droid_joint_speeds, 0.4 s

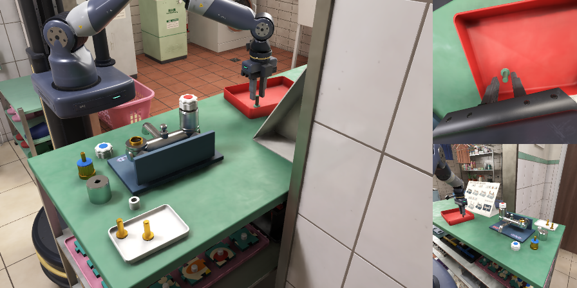R joints -44 65 44 0 71 48, 508 439 49, 0 0 -100, 6 100 0, 28. Torso joints 525. Base. Camera 1280 -358 552, -66 53 -54, 63 78 1

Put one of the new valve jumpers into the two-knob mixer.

[0.15, -0.22, 0.15, 0.00, 0.04, -0.17, 0.74, 0.000, 0.000, 0.000, 0.000]
